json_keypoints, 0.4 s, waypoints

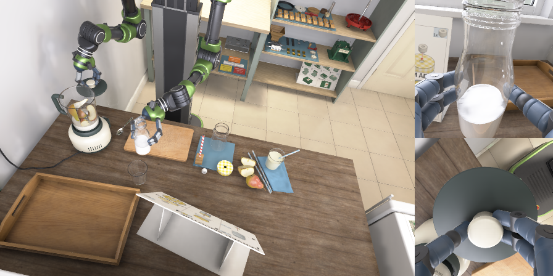R 366 -295 183, 0 0 -100, -86 50 0, 23, tips 0 -21 144, 12 18 146, -12 20 145. L 652 46 232, 96 -13 -26, -14 -99 0, 52, tips 0 33 145, 12 -35 146, -12 -36 147. Base. Camera 1220 289 1010, -63 0 -78, -15 98 12
{"right": {"points": [365.9, -295.3, 303.0, 384.1, -306.1, 182.9, 346.9, -284.4, 183.0], "thumb": [0.0, -20.9, 144.4], "index": [11.5, 18.5, 145.7], "middle": [-11.5, 20.0, 145.4]}, "left": {"points": [537.2, 61.9, 263.5, 647.2, 10.8, 232.3, 656.9, 81.6, 232.4], "thumb": [0.0, 33.4, 144.6], "index": [11.5, -34.7, 146.3], "middle": [-11.5, -35.8, 146.5]}, "base": [0.0, 0.0, 0.000]}

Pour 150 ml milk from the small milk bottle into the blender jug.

{"right": {"points": [365.8, -295.2, 303.2, 377.6, -302.2, 183.1, 353.4, -288.1, 183.2], "thumb": [0.0, 10.9, 128.4], "index": [11.5, -5.7, 135.6], "middle": [-11.5, -7.3, 133.2]}, "left": {"points": [560.9, 143.2, 183.7, 678.9, 125.6, 152.8, 673.8, 182.0, 152.8], "thumb": [0.0, 6.3, 136.7], "index": [11.5, -12.1, 141.2], "middle": [-11.5, -13.2, 141.5]}}
